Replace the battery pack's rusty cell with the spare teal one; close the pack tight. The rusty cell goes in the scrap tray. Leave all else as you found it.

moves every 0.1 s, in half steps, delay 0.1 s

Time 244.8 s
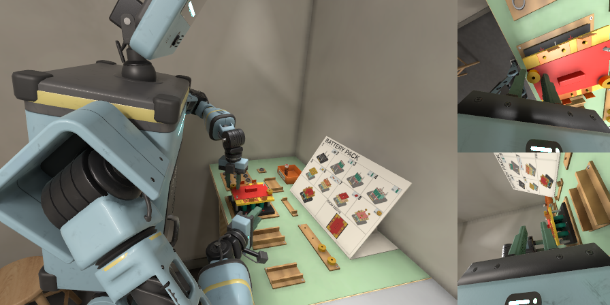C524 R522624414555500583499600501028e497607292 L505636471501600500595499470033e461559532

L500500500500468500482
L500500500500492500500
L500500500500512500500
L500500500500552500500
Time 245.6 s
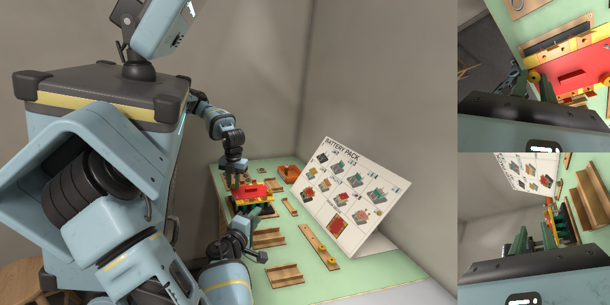C524 R522624414555500583499600501028e497607292 L505636471501600500586499449025e462558532

L500500500500610500500
L500500500500608500500
L500500500500608500500e504492500
L501500498500608500500
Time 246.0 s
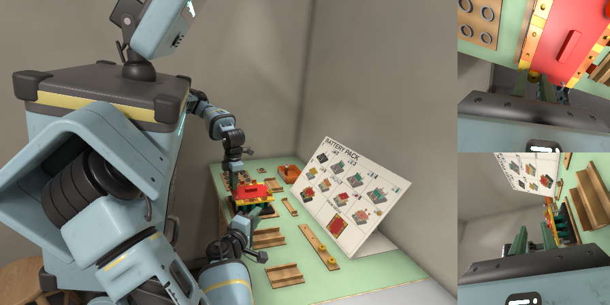C524 R522624414555500583499600501028e497607292 L505636471501600500521499402025e461558532

L501500498500610500500
L501500498500610500500
L501500498500610500500
L501500498500608500500
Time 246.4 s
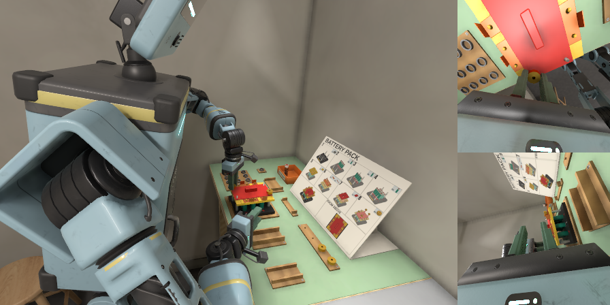C524 R522624414555500583499600501028e497607292 L505636471500600500443500418025e462557532

L501500498500608500500e504494500
L501500498500610500500
L501500498500610500500
L501500498500608500500
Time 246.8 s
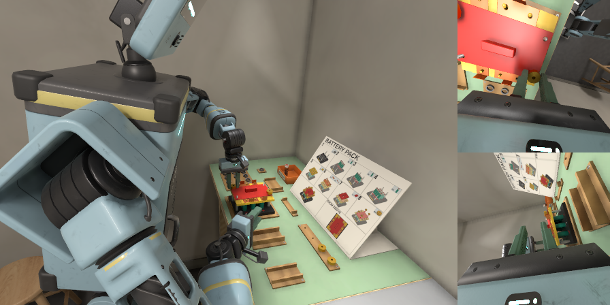C524 R522624414555500583499600501028e497607292 L505636471500600500401500486025e463557531

L501500498500608500500e504494500
L499500497500610500500
L499500497500610500500
L499500497500608500500
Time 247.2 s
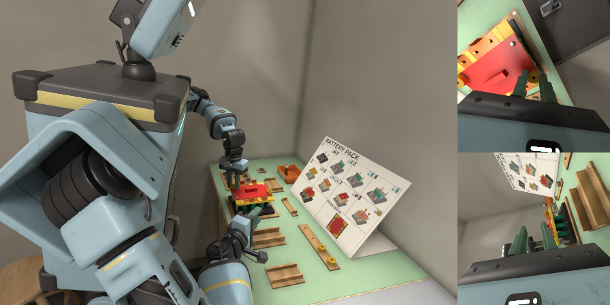C524 R522624414555500583499600501028e497607292 L505636471501600500422500562025e463556531

L499500497500608500500
L498500499500610500500e504492500
L498500499500610500500
L498500499500608500500
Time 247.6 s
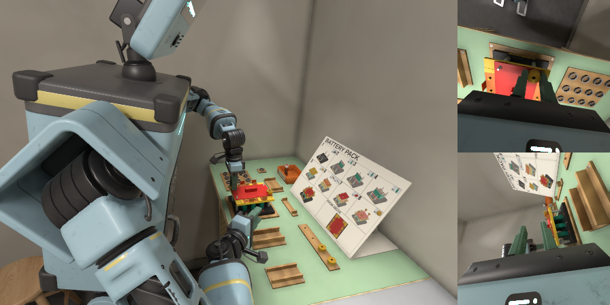C524 R522624414555500583499600501028e497607292 L505636471501600500492500600025e464555531

L498500499500600500500
L500500500500564500500
hold
hold
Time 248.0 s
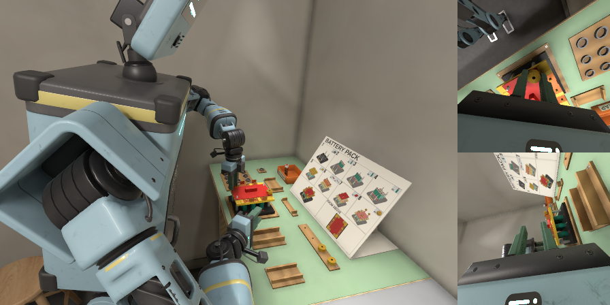C524 R522624414555500583499600501028e497607292 L505636471501600500557500582025e464555531

L500500500500500500500
hold
L500500500500492500510
L500500500500454500508
L500500500500414500500
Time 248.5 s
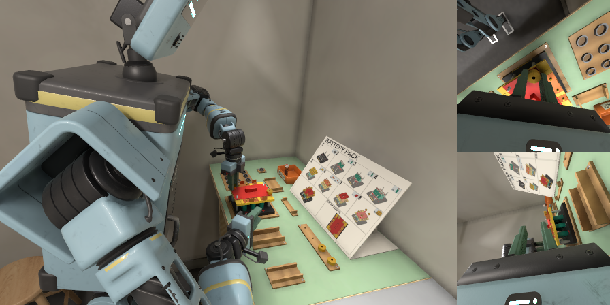C524 R522624414555500583499600501028e497607292 L505636471501600500556500583030e464555531

L500500500500396500500e500498500
L500500500500392500500
L500500500500392500500
L497502501500392500500
